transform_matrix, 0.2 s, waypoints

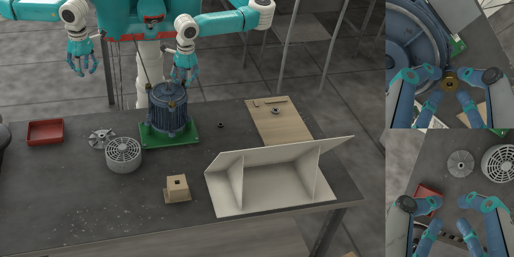R 422 -262 301, 0 -1 -100, 96 -29 0, 30, tips 0 -22 123, 22 0 123, 0 22 123, -22 0 123. L 423 84 222, 0 0 -100, -99 -15 0, 30, tips 0 22 123, 22 0 123, 0 -22 123, -22 0 123. Base. Camera 1606 -150 1118, -71 16 -69, 19 98 4
right matrix: 0.287 0.958 0.002 0.422 0.958 -0.287 -0.005 -0.262 -0.004 0.003 -1.000 0.301; gripper: 0.030; thumb: 0.000 -0.022 0.123; index: 0.022 0.000 0.123; middle: 0.000 0.022 0.123; ring: -0.022 0.000 0.123
left matrix: 0.149 -0.989 -0.003 0.423 -0.989 -0.149 -0.002 0.084 0.002 0.003 -1.000 0.222; gripper: 0.030; thumb: 0.000 0.022 0.123; index: 0.022 0.000 0.123; middle: 0.000 -0.022 0.123; ring: -0.022 0.000 0.123
base: 0.000 0.000 0.000

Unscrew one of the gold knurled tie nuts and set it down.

right matrix: 0.272 0.962 0.001 0.422 0.962 -0.272 -0.005 -0.262 -0.005 0.002 -1.000 0.301; gripper: 0.031; thumb: 0.000 -0.023 0.123; index: 0.023 0.000 0.123; ring: -0.023 0.000 0.123
left matrix: -0.444 -0.896 -0.003 0.423 -0.896 0.444 -0.008 0.084 0.009 -0.001 -1.000 0.220; gripper: 0.020; thumb: 0.000 0.017 0.123; index: 0.018 0.000 0.123; middle: 0.000 -0.017 0.123; ring: -0.017 0.000 0.123
